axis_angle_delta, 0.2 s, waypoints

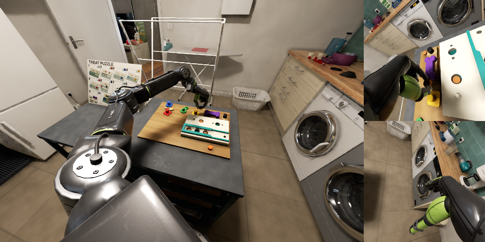R 386 -304 345, 0 0 -100, 100 0 0, 96, tips 15 -12 123, 21 106 124, 4 106 125, -13 107 122, -28 104 102. L 574 393 96, 4 -2 -100, -80 60 -4, 6, tips 15 -31 124, 16 -60 125, 6 -43 71, -10 -40 63, -21 -39 57. Base. Head 45 42. Camera 80 60 508, 53 52 -67, 71 -71 0

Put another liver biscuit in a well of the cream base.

right position: 0.0 0.0 0.0; rotation: -0.40 -0.89 -0.24 0.1
left position: -4.2 -2.6 0.0; rotation: -0.82 0.47 -0.31 0.5; gripper: 0.0; thumb: 0.1 -1.1 -0.3; index: 0.1 1.0 -0.3; middle: 0.0 0.0 -0.2; ring: 0.0 0.0 -0.3; little: 0.1 0.0 -0.2
base: 0.0 0.0 0.0
head: -0.1 0.0
